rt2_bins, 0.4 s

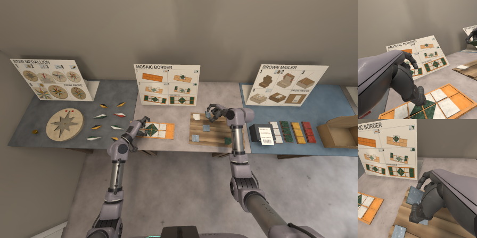R 527 -195 153, -15 64 -75, 96 -9 -26, 26, tips 15 19 109, 23 74 110, 5 44 63, -12 43 56, -28 39 51. L 477 176 138, 35 -53 -78, -86 15 -49, 32, tips 15 -15 110, 24 -79 111, 5 -44 74, -11 -40 66, -27 -37 59. Base. Head -2 68. Camera 217 -2 881, 37 -1 -93, -3 -100 0

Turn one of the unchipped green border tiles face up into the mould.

0 121 180 153 184 140 133 227 128 128 128 128 128 128 128 128 128 128 128 128 128 128 128 129 102 151 91 92 107 170 128 128 128 128 128 128 128 128 128 128 128 128 128 128 128 128 128 128 128 128
